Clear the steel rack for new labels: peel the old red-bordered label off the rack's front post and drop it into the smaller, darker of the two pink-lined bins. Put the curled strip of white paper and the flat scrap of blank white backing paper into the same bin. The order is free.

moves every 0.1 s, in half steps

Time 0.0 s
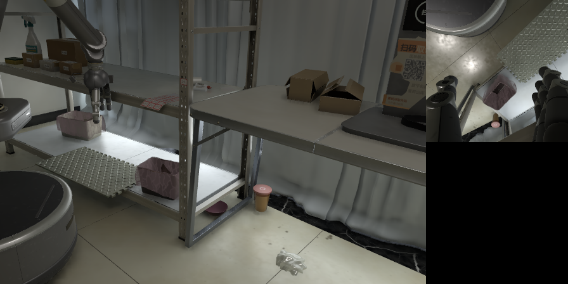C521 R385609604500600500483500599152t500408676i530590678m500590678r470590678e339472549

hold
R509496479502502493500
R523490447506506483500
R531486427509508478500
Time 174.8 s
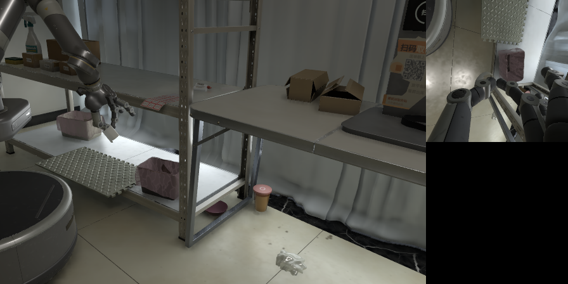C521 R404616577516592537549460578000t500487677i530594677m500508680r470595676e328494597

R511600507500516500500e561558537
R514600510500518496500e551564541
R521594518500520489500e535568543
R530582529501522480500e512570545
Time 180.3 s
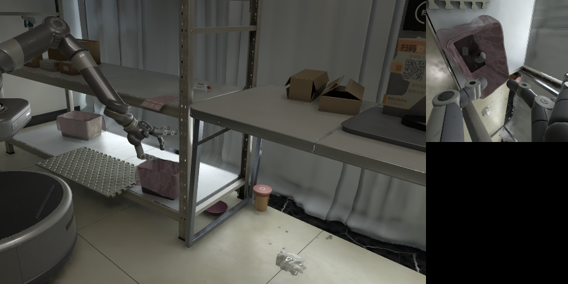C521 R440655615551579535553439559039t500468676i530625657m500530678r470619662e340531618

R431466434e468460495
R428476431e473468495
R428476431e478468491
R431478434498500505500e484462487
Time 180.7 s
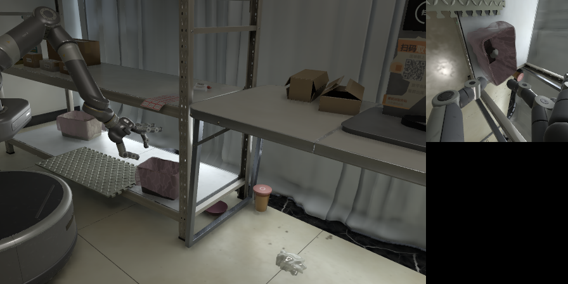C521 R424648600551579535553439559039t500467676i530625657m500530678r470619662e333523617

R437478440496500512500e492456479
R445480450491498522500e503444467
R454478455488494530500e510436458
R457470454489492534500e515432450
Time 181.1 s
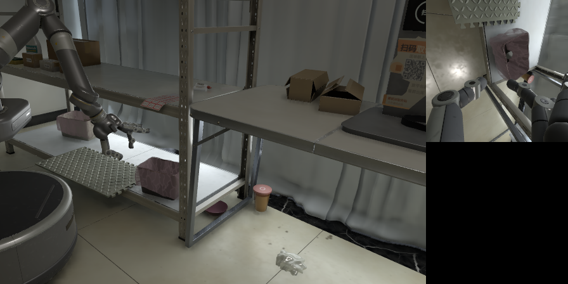C521 R411643588538587531560451563039t500467676i530625657m500530678r470619662e333511610

R457460452491490533500e514434446
R461442453496486529500e508432442
R465424457499482526500e499432439
R476410464502482516500e481432437
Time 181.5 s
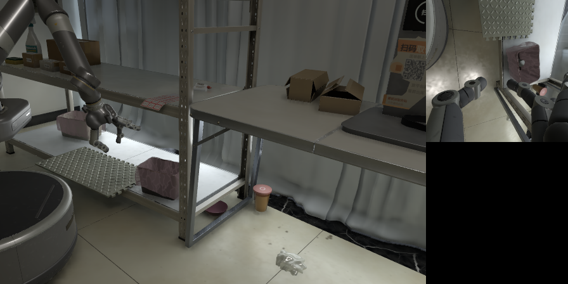C521 R401631578515594531561466571039t500467676i530625657m500530678r470619662e334496597

R487402475505484507500e464436439
R494398483508486499500e450440440
R500396487508486493500e440448441
R503396490507488489500e429456447
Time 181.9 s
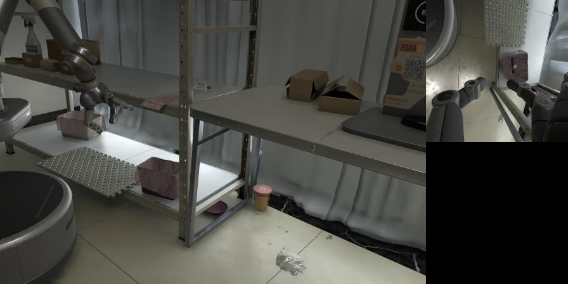C521 R399609573512592538553462576040t500467676i530625657m500530678r470619662e323483584

R507396495507492485500e423470460
R517400506509494478500e422486480
R530406517509496471500e429502499
R545420528509500467500e447522530
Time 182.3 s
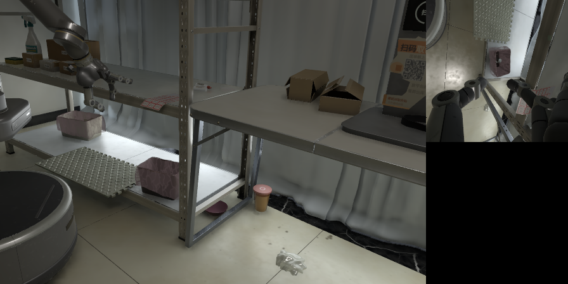C521 R402589574522587543543451576040t500467676i530625657m500530678r470619662e306479579

R554436537511502466500e466536551
R564454547512504464500e483538553
R571466555512506464500e494526536
R575480558511506466500e508514523
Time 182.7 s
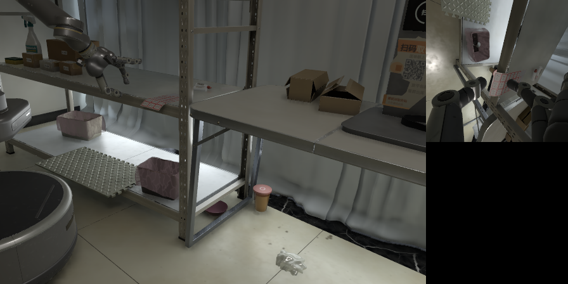C521 R416576585547573550529434570040t500467676i530625657m500530678r470619662e302486588

R577486557510506469500e520512520
R580490560505502479500e534514522
R583490563501500487500e545508513
R584488567500498489500
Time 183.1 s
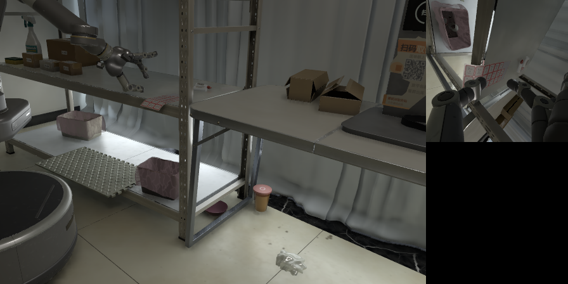C521 R434574599558563552519428566040t500467676i530625657m500530678r470619662e309488592

R584486567499498492500
R584488565499498492500
R584490565499496492500e554534531
R586492564499496492500e556540535
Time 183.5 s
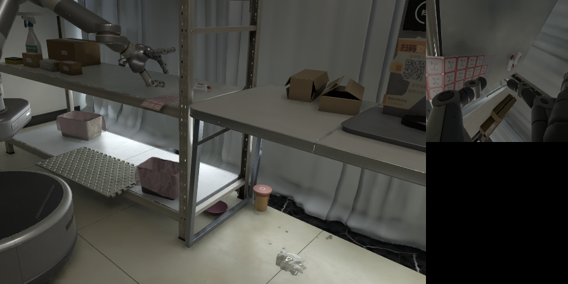C521 R452571613560560553514427567040t500467676i530625657m500530678r470619662e321493597

R586496566500498494500e559542532
R586496564500498494500e559544527
R586500564500498494500e562546524
R587502562500498494500e565548521
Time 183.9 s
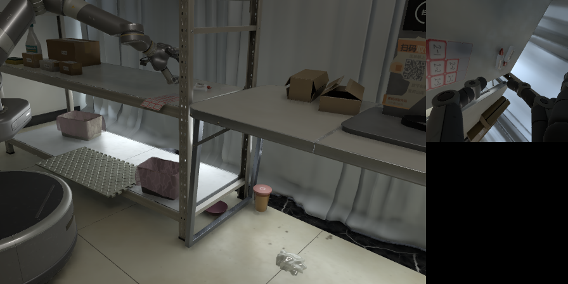C521 R470570627561559553510428568040t500467676i530625657m500530678r470619662e334502603

R587504562e568552516
R588504564500498496500e568556511
R588502564500498494500e569558508
R587504562e572558503
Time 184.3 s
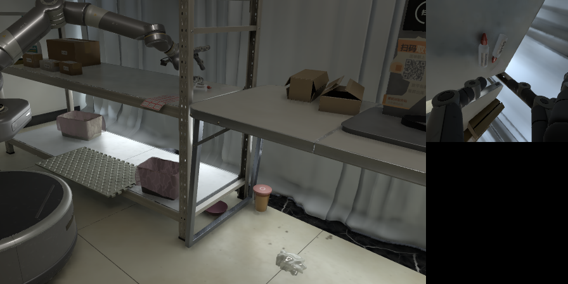C521 R489571641562557553507428569040t500467676i530625657m500530678r470619662e349514606

R585506562500498496500e575562496
R573504552500498496500
R553504540500498496500
R530500523
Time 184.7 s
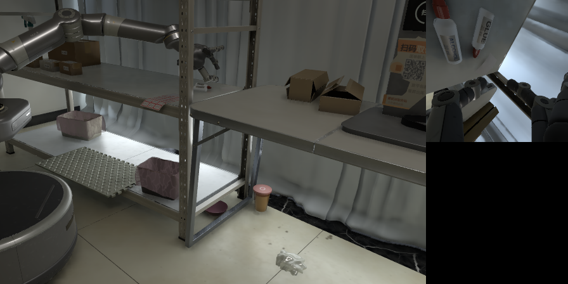C521 R505572652562557554505429570040t500467676i530625657m500530678r470619662e364525604

hold
hold
hold
R509510512
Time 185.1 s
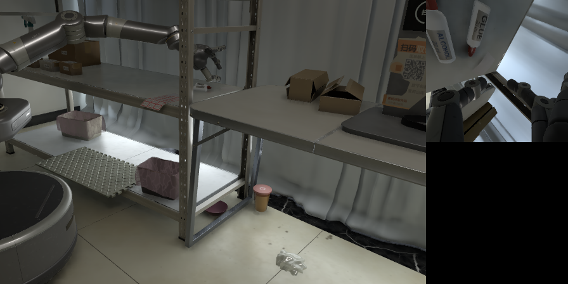C521 R506572653563556554504428569040t500467676i530625657m500530678r470619662e365526604

R518518521
R526530531
R530532536
R527530533
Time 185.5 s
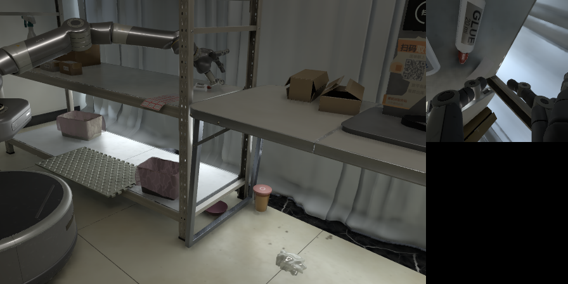C521 R511578660563556554504428570040t500467676i530625657m500530678r470619662e371534602

R522522524
R511510513
hold
hold
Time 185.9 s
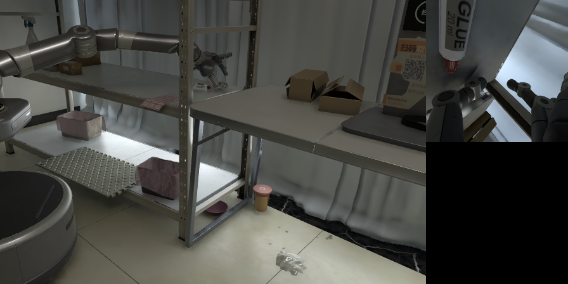C521 R514581663563556554504428569040t500467676i530625657m500530678r470619662e375539601

hold
hold
R502504499
R502508499
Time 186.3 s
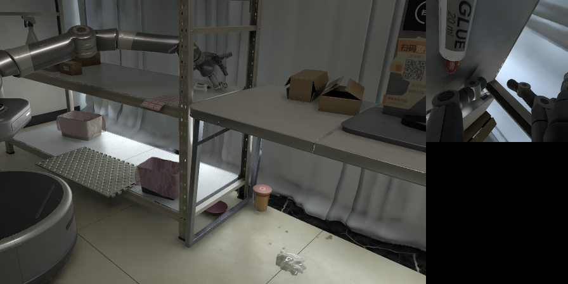C521 R514581663563556554504428569040t500467676i530625657m500530678r470619662e375539601

R499510498
R499508498
R500508500
R500508500
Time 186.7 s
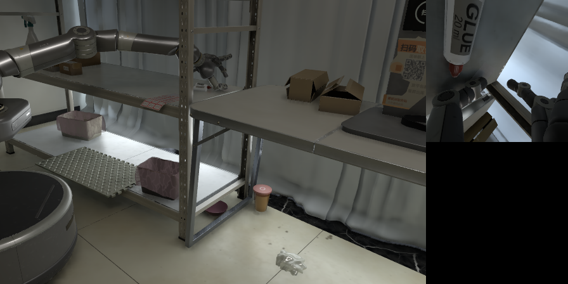C521 R514583663563556554504428569038t500468676i530625657m500530678r470619662e375539601

R500510500
R500512500
R501500502t500497501
Rt500495501
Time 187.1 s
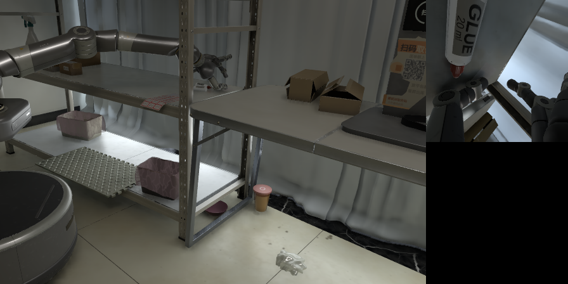C521 R514583663563556554504428570037t500469675i530625657m500530678r470619662e375540601

Rt500495501
hold
Rt500495501
hold
R498502494
R493502481t500495501
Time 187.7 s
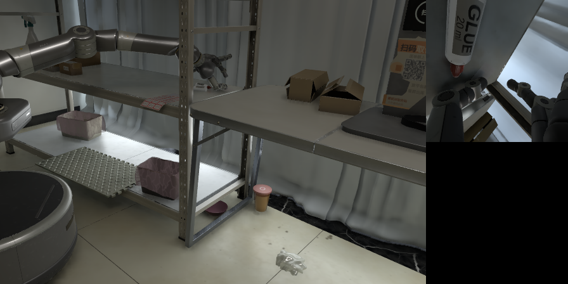C521 R514583662563556554504428569038t500468676i530625657m500530678r470619662e375539601

R487502464
R479502450t500495501
R475502443t500494501
R470502443
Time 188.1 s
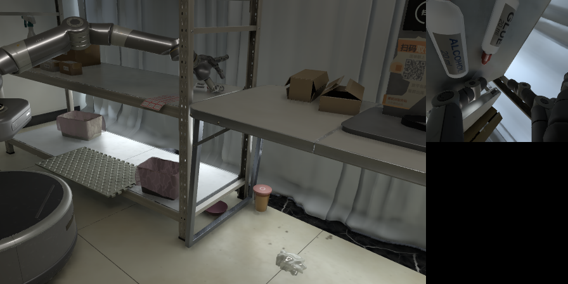C521 R509583651563555554503428569039t500468676i530625657m500530678r470619662e369532603

R467504444
R463504446e470466507
R463504446e470470505
R463504446e473468502
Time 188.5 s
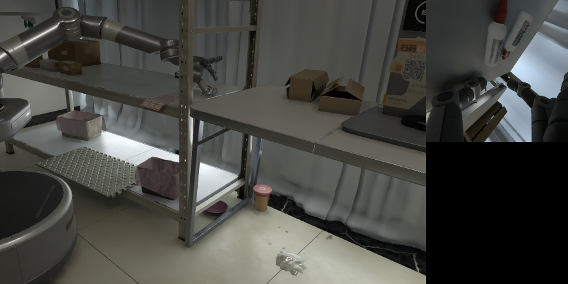C521 R501583639563555554503428569039t500467676i530625657m500530678r470619662e362523604

R463504446e476468498
R462504448e477468496
R459504453e475470496
R451504465e468470501
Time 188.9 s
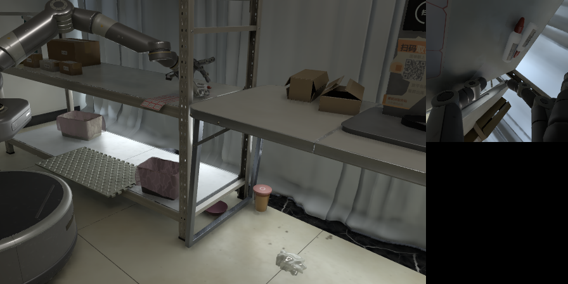C521 R493583628563555554503428569039t500467676i530625657m500530678r470619662e356516603

R448504481e463474505
R454504498e466482506
R468504505t500495502e474490505
R483504506
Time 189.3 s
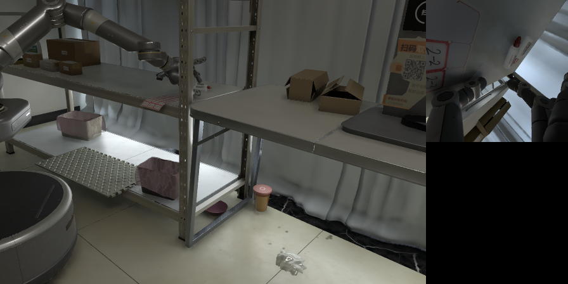C521 R484583627563555554503428569039t500467676i530625657m500530678r470619662e349512604

hold
hold
R488504513
R473504525
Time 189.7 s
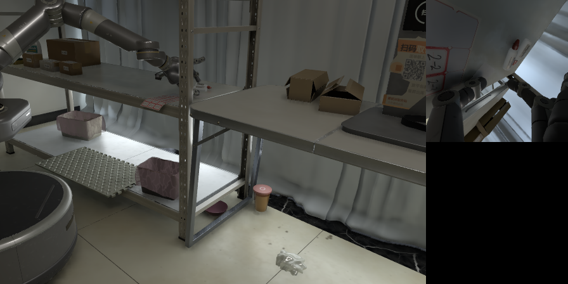C521 R482582629563556554504428569039t500467676i530625657m500530678r470619662e347511605

R458504537
R451504540
R444504544e447494518
R444504544t500495500e444496516
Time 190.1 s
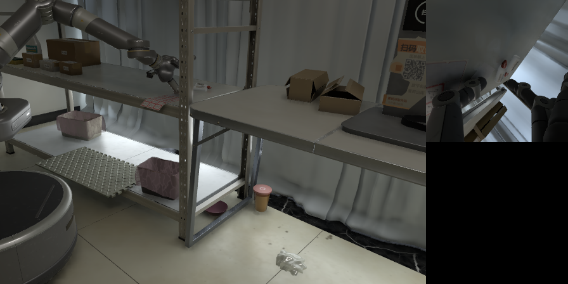C521 R471582637563556554504428569040t500467676i530625657m500530678r470619662e337509608

R442504545e445494512
R443504542e446494509
R443502542e447494507
R443502542503500503500e450492504
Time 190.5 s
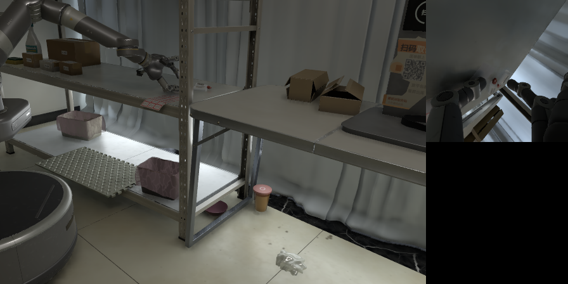C521 R459582646563555554504428569040t500466676i530625657m500530678r470619662e325508609

R444502540505502507500e456486497
R446502533507504512500e462480489
R444502516509504514500t500496501e467472480
R444502497509504514500e469466475
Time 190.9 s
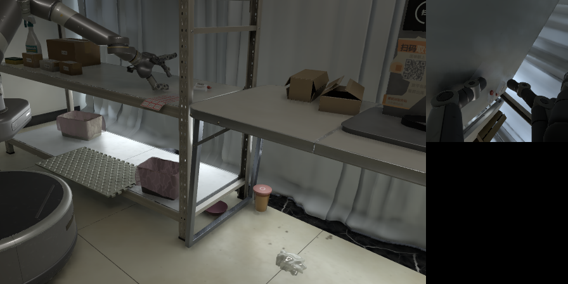C521 R447582650560557556512425565040t500467675i530625657m500530678r470619662e316503607

R450500476510504515500e478462470
R456500457510504515500
R461502446509504514500
R464502443509506514500
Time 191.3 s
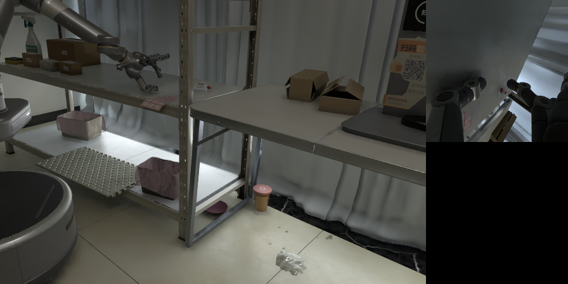C521 R437582640556559558522422559040t500467676i530625657m500530678r470619662e312495599

R466502442510506515500t500496501e497462458
R467502440508504516500e499464458
R465502440507504514500e500464455
R466502442509504514500t500496502e502464452
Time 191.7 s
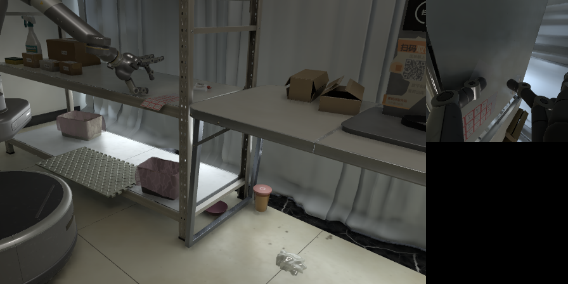C521 R430582627552561560532421552040t500467676i530625657m500530678r470619662e311486590

R472502453507504512500e503472461
R480504465503504509500
R489504481t500496501
R496502495501500502500
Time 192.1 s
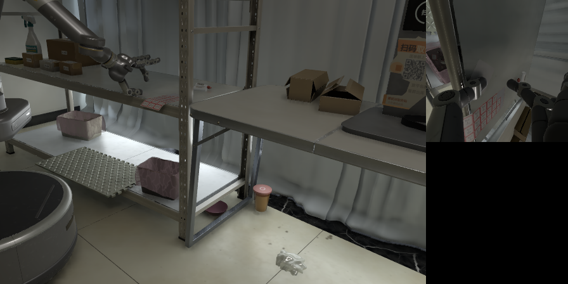C521 R426582621551562560537421549039t500468676i530625657m500530678r470619662e311482583

R500502500
hold
Rt500491500m500504500
R500496500t500485500m500508500
R500488500t500484500
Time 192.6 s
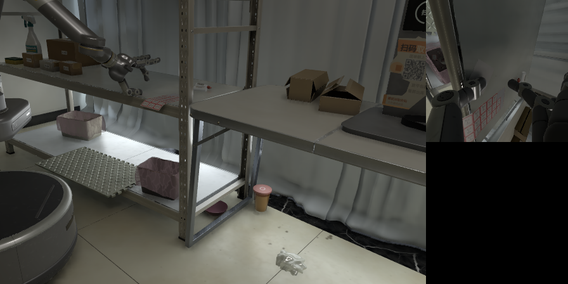C521 R426582621550562560537421549045t500465676i530625657m500534678r470619662e312481583

R497480499t500485500
R495476493499500503500t500488500
R483480478494502507500t500496500
R471492462492504512500t500505500e471484468
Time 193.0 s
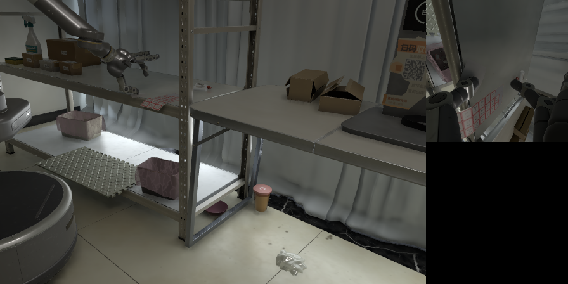C521 R424578618549564559540423551063t500452676i530625657m500538678r470619662e308478577

R467510463492502512500t500508500
R477530472493502509500
R489548487496502506500
R499558496
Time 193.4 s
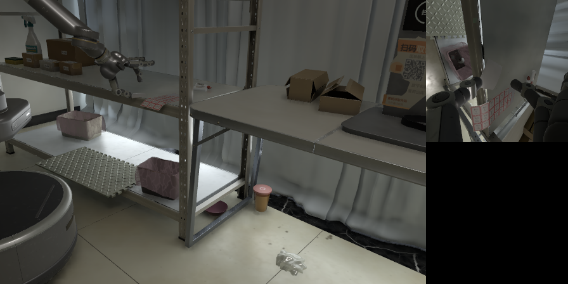C521 R419584612545570555545429554056t500459676i530625657m500538678r470619662e307478576

R503550501498500501500
R501536502e518518532
R498520501
hold
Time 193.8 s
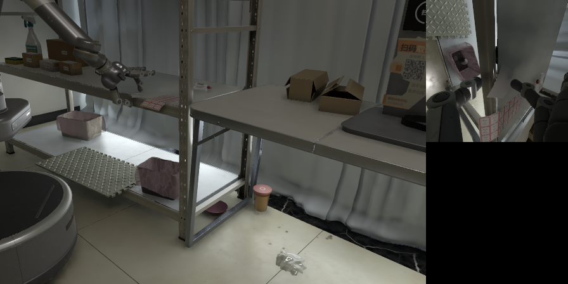C521 R419592612545571554546429554055t500459676i530625657m500538678r470619662e312481582

hold
R500500500
Rt500503500m500497500
R499498498t500505499i500499501m500492499r500505496
R498498494t500503500i500500499m500497500r500506495
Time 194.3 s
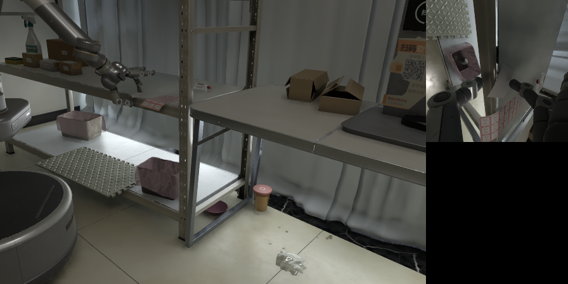C521 R419592612545571554546429554051t500461676i530625657m500535678r470619662e312481582

R498500494t500504499i500499500m500495499r500505496
R498502494t500512498i500496503m500484496r500499500
R498504494t500502500i500501499m500497500r500501499
R498506494t500499501i500502499m500505502r500502498
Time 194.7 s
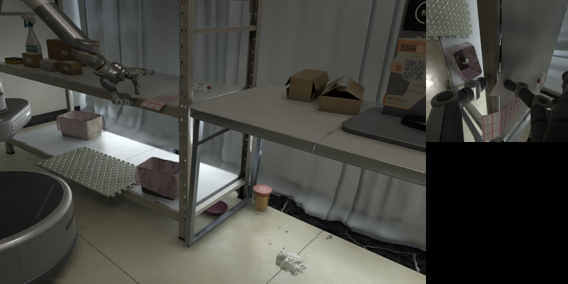C521 R419593611545571554546429554035t500468675i530623658m500526676r470623658e312480581

R499508498
R500508500m500505501
R500508500
R500508500
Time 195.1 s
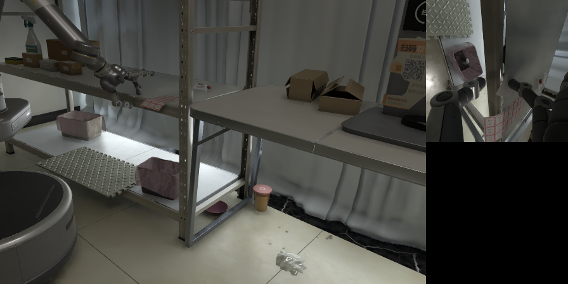C521 R419595611545571554546429554045t500465676i530625657m500534678r470624657e313481582

R500508500
R500508500
Rm500497500
hold
Rm500495500
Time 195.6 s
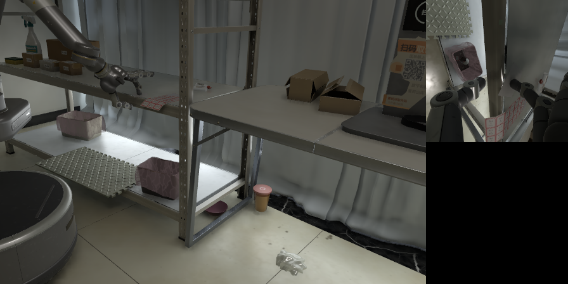C521 R419595611546570555545429554048t500465676i530625657m500536678r470624657e314481583

Rm500494499
R498504501t500501500m500497500
R497504497t500503499i500499501m500494499r500498501
R493502494t500505499i500495504m500491498r500493506
R493500492498502501500i500493506r500493506
R492498490i500493506r500493505
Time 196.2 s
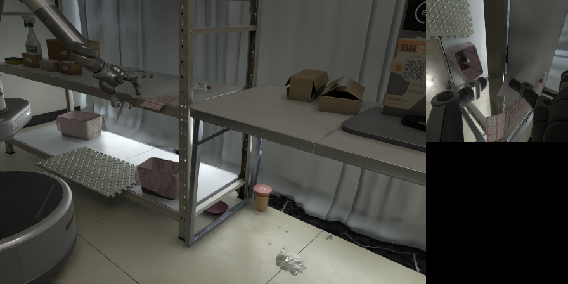C521 R418595610546570554546429554042t500469675i530620661m500535678r470619661e313481582

R495498491t500503500i500492506m500492499r500492506
R495498493i500495504m500493499r500492505
R497498497t500503499i500497502m500493499r500494504e496500501
R499498498t500503499i500496502m500493499r500493505e496502501
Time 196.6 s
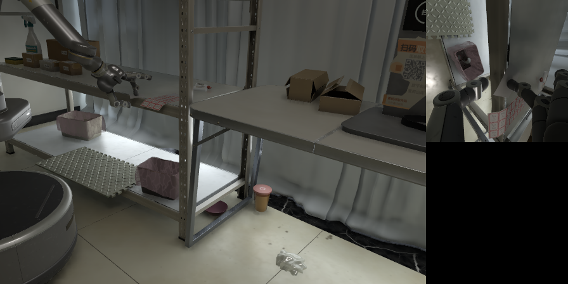C521 R417594608546571554546429554035t500471675i530614666m500530677r470610668e311480581

R500498500t500505499i500496503m500491498r500493504e497500499
R500496500t500503500i500493505m500494499r500492505e499500498
R501496502t500504500i500492505m500492499r500492504
R503498503t500502500i500497502m500496499r500492504
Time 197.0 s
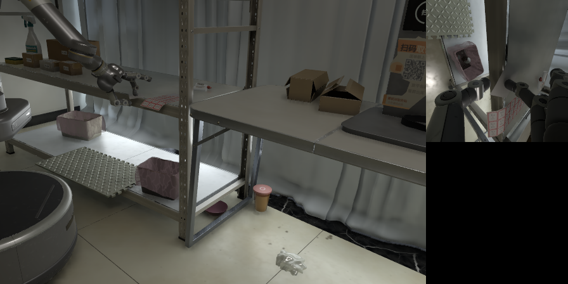C521 R417593608546571554546429554026t500475674i530606671m500525676r470601673e311480580

R503498503t500503502i500519486m500497502r500523484
R501498502t500508502m500492502
R501496502t500508501m500491501r500521485
R501496502t500504500m500495500
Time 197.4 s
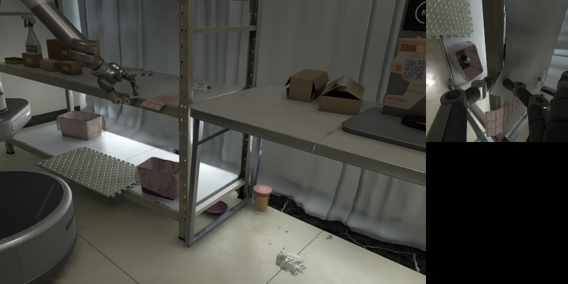C521 R417592609546571554546429554016t500482676i530622659m500521679r470622659e311480580

R500498500t500505500m500501499
R500496500t500505500
R501496497
R499496496t500505500
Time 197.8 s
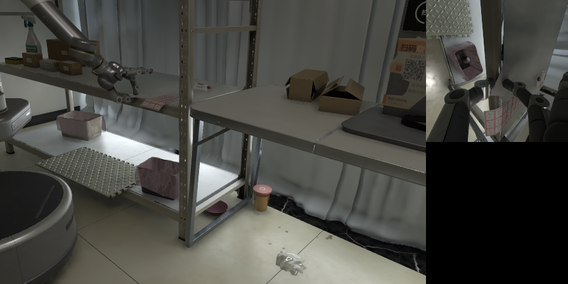C521 R417592609546571554546429554011t500487676i530623658m500522678r470624657e310479579

R495492491t500505500
R490484485t500505500
R483480477t500505500
R480480473t500501500m500499500
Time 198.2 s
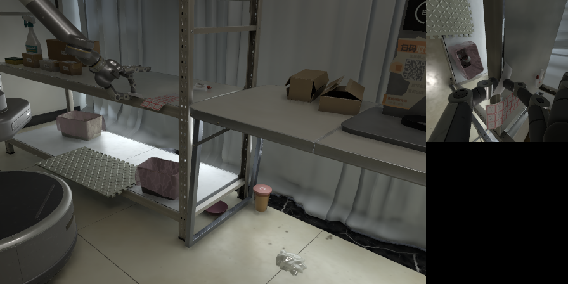C521 R415589605546571554546429554007t500492676i530623658m500522678r470624657e307477574

R487488483t500503499i500500499m500494499r500498501
R496496495t500503500i500501499m500497500r500501500
Rm500496500
Rm500496500
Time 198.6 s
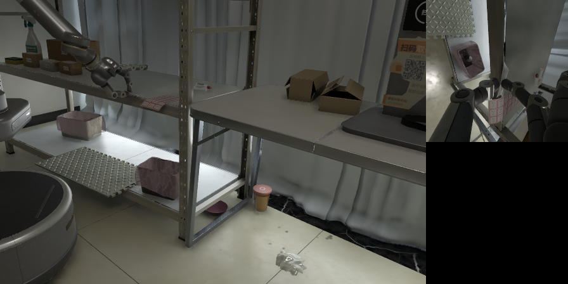C521 R413587603546571554546429554000t500495676i530622660m500518678r470625657e305476572

Rm500496500
Rm500495500
Rm500495500
Rm500494499
Rm500493499
Rt500503498m500496498
Rt500506497i500501499m500492497r500497503
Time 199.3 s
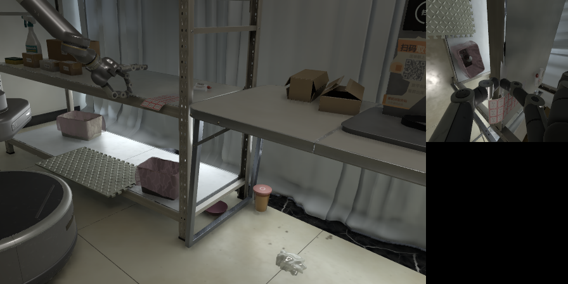C521 R413587603546571554546430554000t500493677i530622659m500516679r470625657e305476572

Rt500509496i500497503m500487495r500493506
Rt500510495i500493506m500485494r500493506
Ri500491507r500492506
R496500495498498505500i500491507r500492506
